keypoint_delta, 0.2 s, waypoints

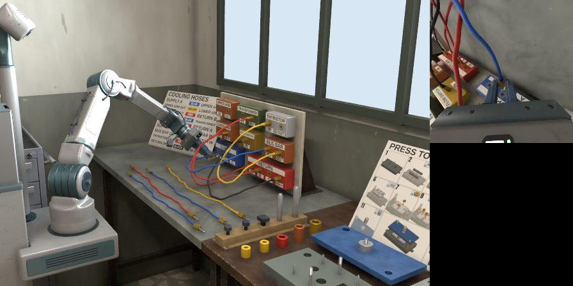R -26 536 1854, 74 65 -19, -39 64 66, 15. Base. Camera 611, 0 25 97, 100 0 0

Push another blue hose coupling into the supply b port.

R506505498494509510505490491 B500500500
